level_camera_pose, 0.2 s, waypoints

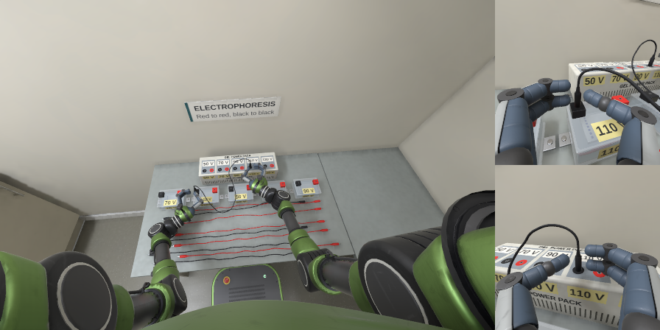R 20 807 524, -30 -1 95, 95 -7 30, 20, tips 0 -19 130, 12 18 131, -12 18 130. L -272 842 399, 17 -1 99, 98 7 -17, 16, tips 0 17 128, 12 -17 130, -12 -16 130. Base. Camera 1775, 0 84 55, 100 0 0
R505702381470499595595493530020t500500500i500500500m500500500 L432710350517499599598507483016t500500500i500500500m500500500 B500500500

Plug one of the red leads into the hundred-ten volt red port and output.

R508690377470499596595493529020m500501500 L431695345517499599598507483017 B499500500
